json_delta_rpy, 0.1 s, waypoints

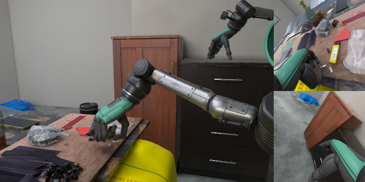R 533 29 219, 0 0 -100, 100 0 0, 96, tips 15 -12 123, 21 106 124, 4 106 125, -13 107 122, -28 104 102. L 357 651 11, 1 0 -100, -25 -97 0, 9, tips 17 -30 106, 18 -64 108, 6 -43 74, -10 -40 66, -21 -39 60. Camera -190 865 278, 86 -47 -20, -49 -87 -1

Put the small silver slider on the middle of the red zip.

{"right": {"position": {"x": -0.3, "y": -0.4, "z": 0.5}}, "left": {"position": {"x": 1.5, "y": 0.5, "z": -5.4}, "rotation": {"roll": -0.2, "pitch": 0.6, "yaw": 0.0}, "thumb": {"thumb_x": 0.0, "thumb_y": -0.5, "thumb_z": 0.2}, "index": {"index_x": -0.6, "index_y": 0.0, "index_z": 0.3}, "middle": {"middle_x": -0.1, "middle_y": -0.1, "middle_z": -1.5}, "ring": {"ring_x": -0.1, "ring_y": -0.1, "ring_z": 0.1}, "little": {"little_x": 0.3, "little_y": 0.0, "little_z": 0.0}}}
